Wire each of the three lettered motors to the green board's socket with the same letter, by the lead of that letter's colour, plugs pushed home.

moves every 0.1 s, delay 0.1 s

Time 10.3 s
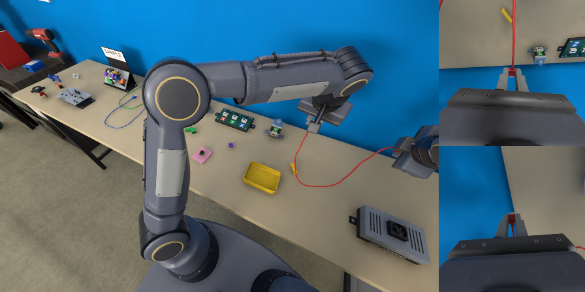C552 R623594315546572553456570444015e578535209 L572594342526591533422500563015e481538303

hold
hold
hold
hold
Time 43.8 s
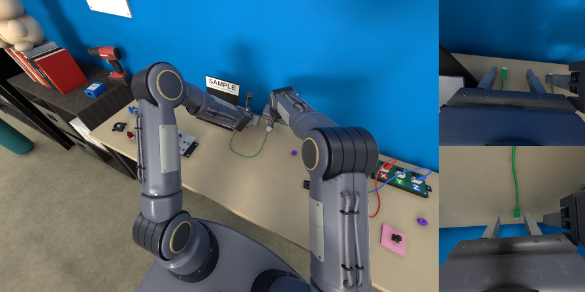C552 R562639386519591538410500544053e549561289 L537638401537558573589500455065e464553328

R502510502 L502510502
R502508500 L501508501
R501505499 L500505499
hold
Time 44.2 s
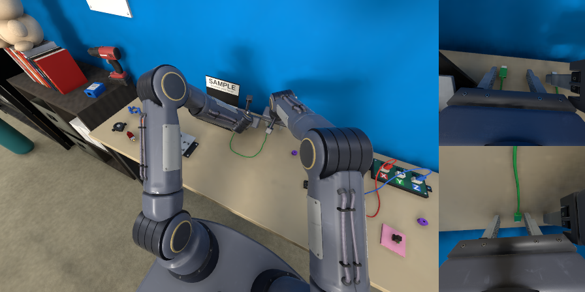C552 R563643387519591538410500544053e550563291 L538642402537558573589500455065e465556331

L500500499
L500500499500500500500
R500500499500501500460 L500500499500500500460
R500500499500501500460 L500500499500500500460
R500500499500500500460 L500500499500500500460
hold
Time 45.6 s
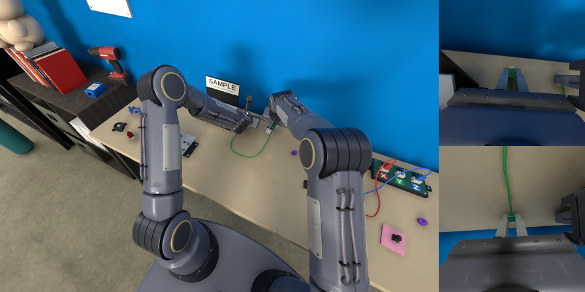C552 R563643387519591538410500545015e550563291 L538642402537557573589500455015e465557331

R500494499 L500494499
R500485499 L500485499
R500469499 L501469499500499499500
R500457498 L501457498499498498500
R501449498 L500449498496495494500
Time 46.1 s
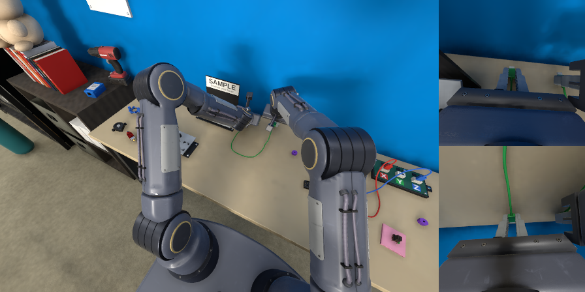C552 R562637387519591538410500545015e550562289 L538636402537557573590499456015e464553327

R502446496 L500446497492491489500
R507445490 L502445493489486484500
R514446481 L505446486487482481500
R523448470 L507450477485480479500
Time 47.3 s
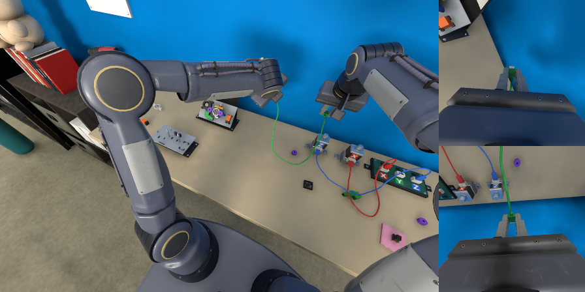C552 R589594352519591538411500545015e566536252 L546594377533568565561432540015e458537304

R522500469 L506500478490485487500
R513500481 L503500486494490491500
R506499490500501500500 L501499492497495495500
R502499496
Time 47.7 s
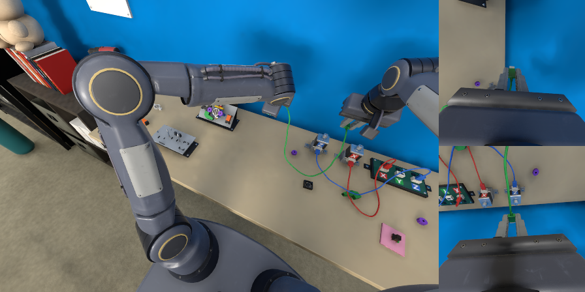C552 R598594339519591538411500545015e571533241 L549594368532571563535430562015e459536302

hold
L500499500500500500500
hold
L499500499
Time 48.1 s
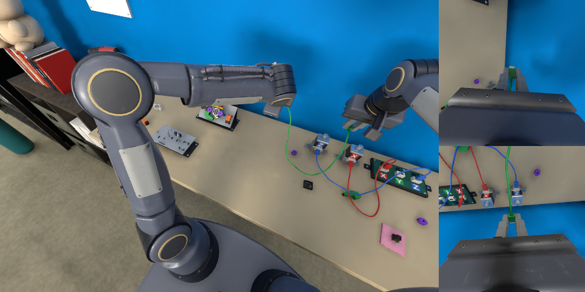C552 R599594338519591538411500546015e571533240 L549594367532571563533430563015e460535301

hold
L499499499
R498499500
hold
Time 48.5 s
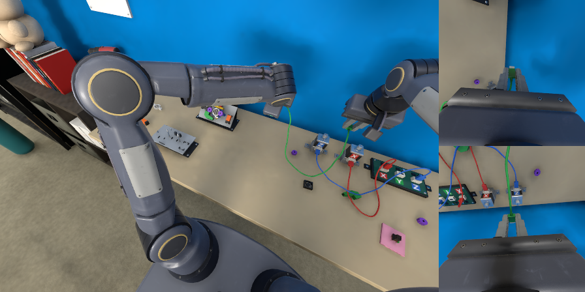C552 R599594338519591538411500546015e571533240 L549594367532571563533430563015e460535301

hold
hold
hold
hold
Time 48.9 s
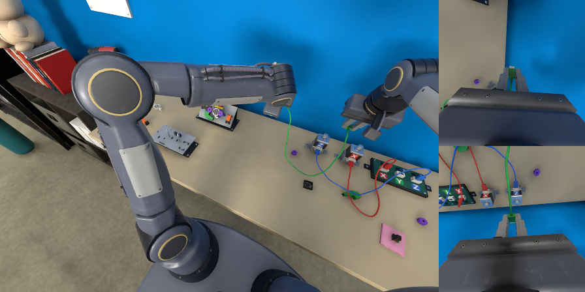C552 R599594339519591538411500546015e571533240 L549594367532571563533430563015e460535301

hold
hold
B500494500
B500484500
B500472500
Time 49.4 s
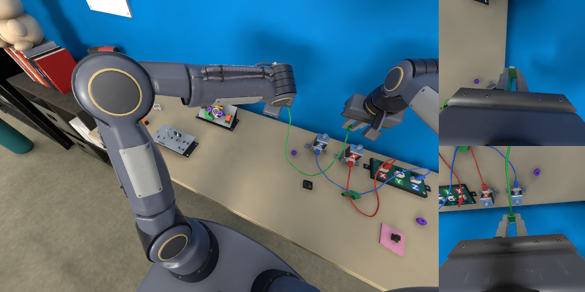C552 R599594338519591538411500546015e571533240 L549594367532571562533430563015e460535301

R503500497 B500462500
B499453500
B499445500
B499439500
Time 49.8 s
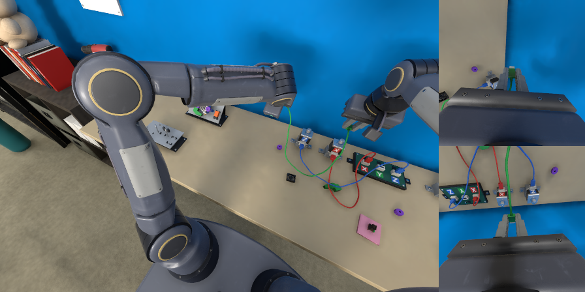C552 R599594338519591538411500546015e569533241 L549594367532571563533430563015e458535302

B500434500
B499433499
B499433499
B499434500
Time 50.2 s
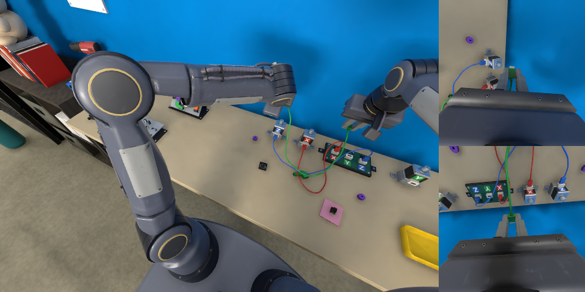C552 R599594338519591538411500546015e568533242 L549594367532571563533430563015e456535303

B500439500
B500446500
B500453500
B499463500
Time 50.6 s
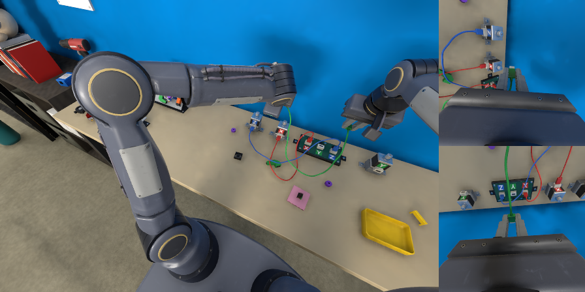C552 R599594339519591538411499546015e568533241 L549594367531571563533430563015e457535303

B499472499
B500484500
hold
hold
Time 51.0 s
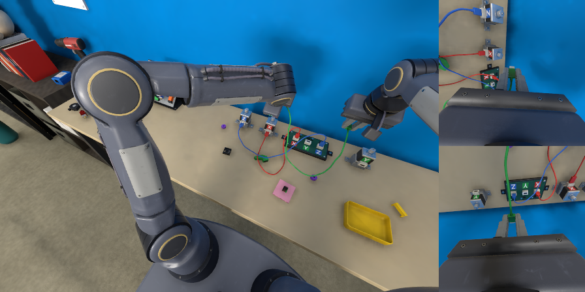C552 R598594339519591538411499546015e570533241 L549594367531571563533430563015e459535302

hold
hold
hold
hold
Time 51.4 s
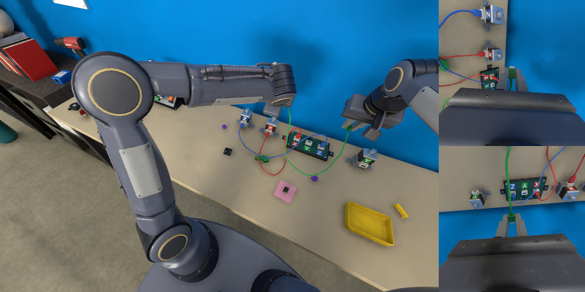C552 R599594339519591538411500546015e571533240 L549594367532571563533430563015e460535301

hold
hold
R503499496 L505499496498496497500
R507499492 L512499492495491493500
R514499486 L523500487490483487500
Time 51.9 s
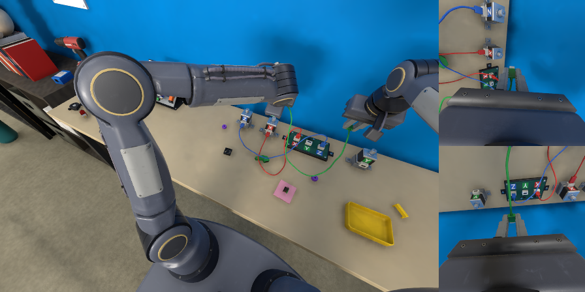C552 R600594338519591538411500546015e571533240 L551594366531572562528430566015e460536301

R520499481 L532501482486475481500
R525500476 L540500478483469477500
R526501474 L544501475482466475500
R526505473 L544506475482464475500
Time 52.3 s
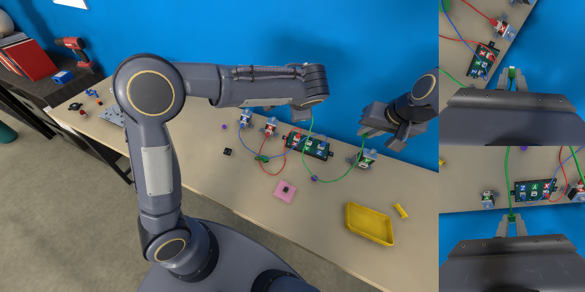C552 R608594330519591538411500546015e574533234 L565594359529576558482445581015e471537303

R526512474 L544512475482463475500
R525524475499501500500 L542522476483464477500
R524534477 L539530478484466479500
R519541481 L530536483488473483500
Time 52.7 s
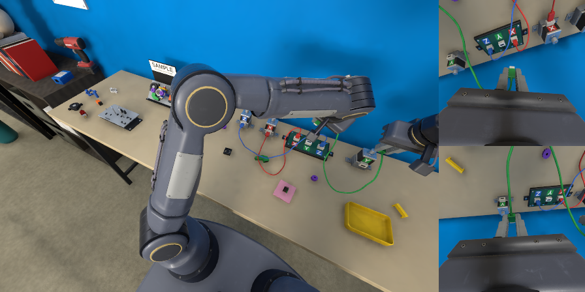C552 R620602319519591537411500547015e577533227 L583602349526581553427481566015e490541302

R512544487 L521538490492481488500
R507545497 L510540500495489494500
R506543506 L503538512
R508541512 L500536523
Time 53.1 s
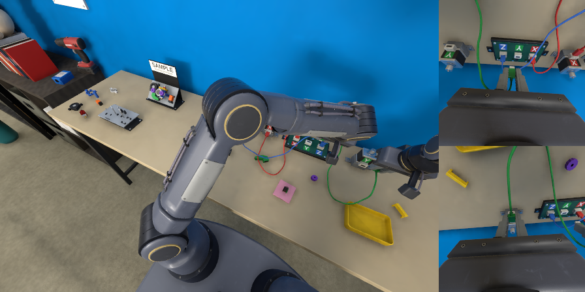C552 R625621316519591537412500547015e579534231 L592619346525583550412498547015e503546301

R509536515 L501532528500500499500
R508527513 L501524526
R506516509 L500514518
R502506504 L499505508
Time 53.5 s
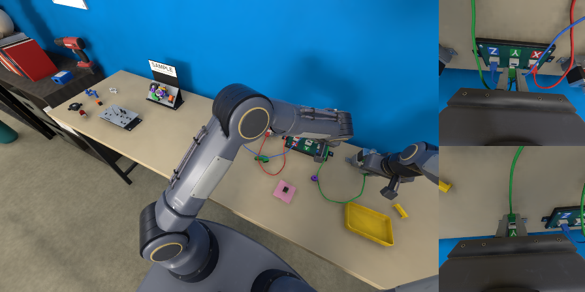C552 R629636321519591537412500547015e583538243 L593631357525583550412499547015e507553306

hold
L498499500
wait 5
L498499500
hold
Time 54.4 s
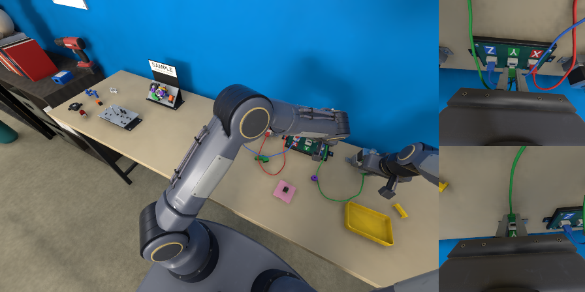C552 R630637322519591537412500547015e584539245 L592632358526583550412499547015e508554308

hold
hold
R499499500501500499500
R499498501 L499500500499500500500
R499498502 L499502500
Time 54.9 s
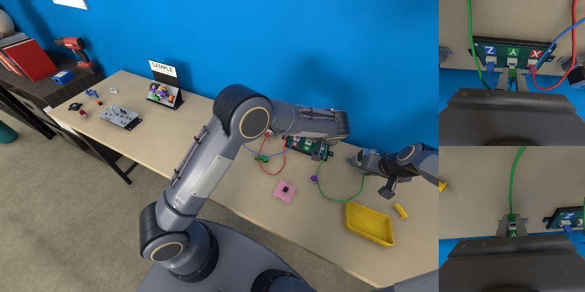C552 R630637322520590538412500547015e584539245 L592632358526583550412499547015e508554308

R500499504 L499503500
R501499505 L499504499
R502499505501500500500 L498505499
R502499506 L498506499
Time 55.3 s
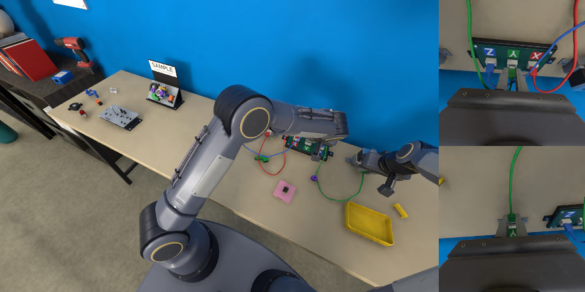C552 R631636324520590538412500547015e584539246 L592634359526583549412499547015e508554308

R503499507 L498508499
R504498509 L498510499499499500500
R505498512 L498513499
R506499513 L498514499
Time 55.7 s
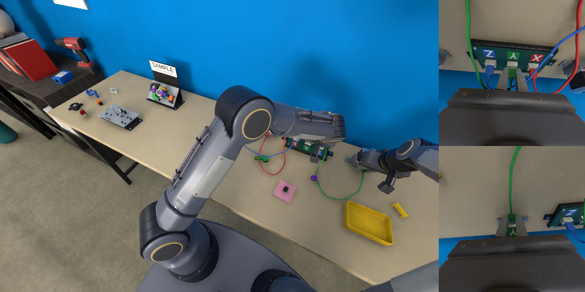C552 R632637326519591537412499547015e585540249 L593635359527582551411500546015e509554309

R506499513 L498513499
L498513499
L498512499
R503498508 L498509499
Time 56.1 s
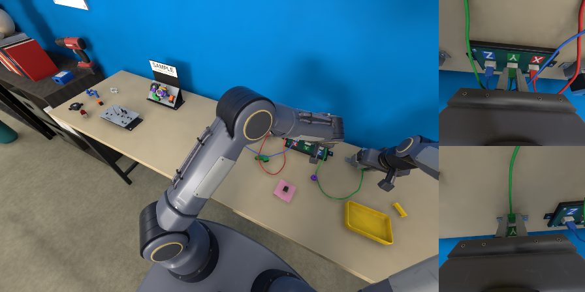C552 R633637327518591536412499547015e586541251 L593636360527581551411500546015e510555309

R502498505 L498506499
R500498502 L498502499
R498498499 L498499499
L498498499
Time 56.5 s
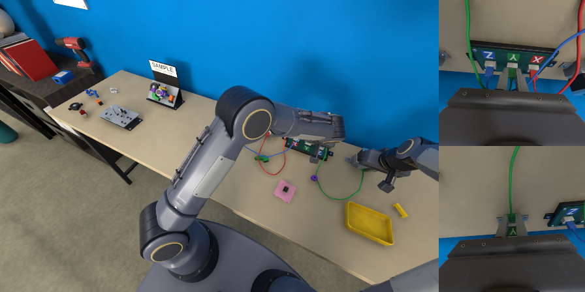C552 R632636326519591537412500547015e585540249 L593636359526583550411500546015e509555308

hold
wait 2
R498498499500500500515 L498498500500500500515
hold
hold
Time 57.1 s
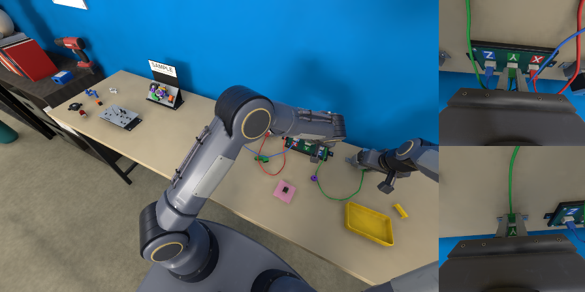C552 R632636326520591538412500547015e584540248 L592636358526583549411500546015e508555308

hold
hold
hold
R499499500 L499499498e499502504
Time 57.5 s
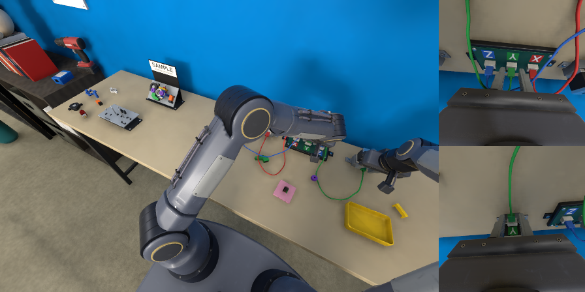C552 R632636325520590538412500547030e585540248 L592635359526583549411500546030e508554308

R498494498 L496494494
R497487495 L492487490
R498475489 L485475483
R501465483 L478465479
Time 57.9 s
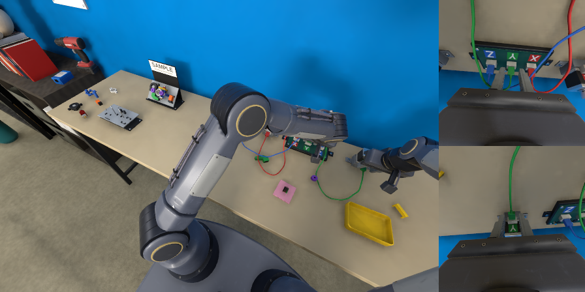C552 R631633324520590538412500547030e584539246 L590632356526583549411500546030e506553308

R507459474 L469459482
R512461468 L463462488
R515471466 L461472493
R515482468 L463483495
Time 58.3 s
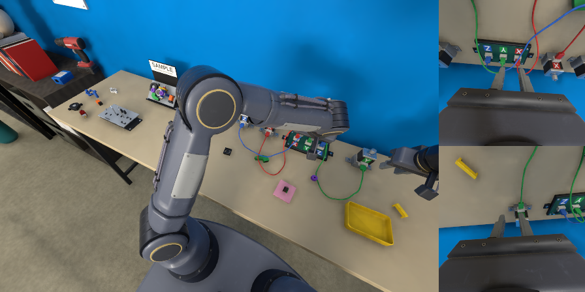C552 R635617313520590538412500547030e582535233 L577616349526583549411500546030e492542303

R512492476 L472492497
R507497485 L482497497
R503499493 L491499499
hold
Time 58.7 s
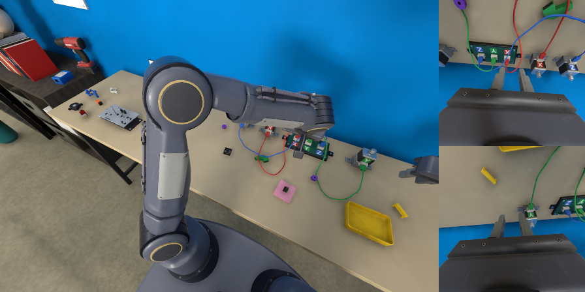C552 R640614304520590538412499547030e581535225 L567613348526583549411500546030e481537300

hold
hold
hold
hold
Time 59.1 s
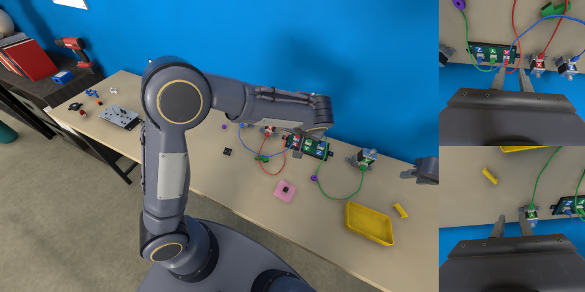C552 R640614304520590538412500547030e581535224 L567613348526583549411500546030e481537300

hold
hold
hold
hold
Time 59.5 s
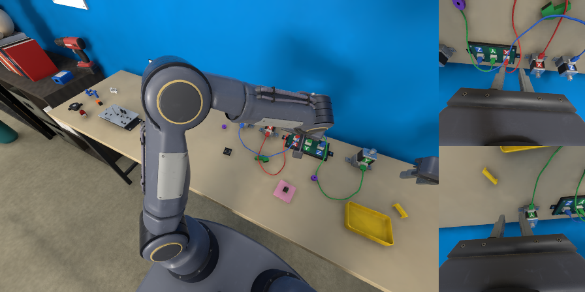C552 R640614304520590538412500547030e581535224 L567613348526583549411500546030e481537300

done
